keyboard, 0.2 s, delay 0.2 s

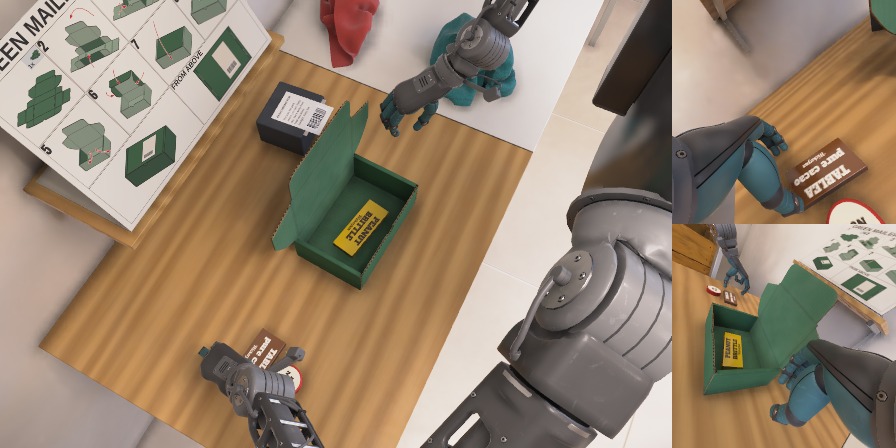R 100 1000 677, -14 99 -2, -95 -14 -27, 31, tips 15 24 124, 21 70 125, 4 70 125, -13 70 122. L -226 1093 220, -3 100 2, 83 3 -56, 68, tips 15 -5 125, 23 -88 125, 6 -88 125, -10 -40 66. Base. Camera 1138, -4 91 42, 100 4 0

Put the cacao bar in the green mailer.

R> x1 L> d15 f1 w17 q1
